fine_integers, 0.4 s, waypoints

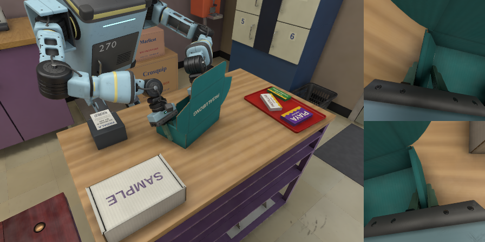R 606 -129 24, 47 2 -88, 2 -100 -1, 14. L 597 92 35, 33 1 -94, 5 -100 0, 34. Base. Camera 1073 -581 624, -53 57 -63, 74 67 0
60598,-12936,2369,-30368,-302,-7533,1357,59685,9161,3498,-30904,-760,-5240,3408,0,0,0

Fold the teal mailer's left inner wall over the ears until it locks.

60615,-12851,1884,-30360,-364,-7588,1348,59415,9457,2898,-30411,-630,-7526,819,-75,-4,-1
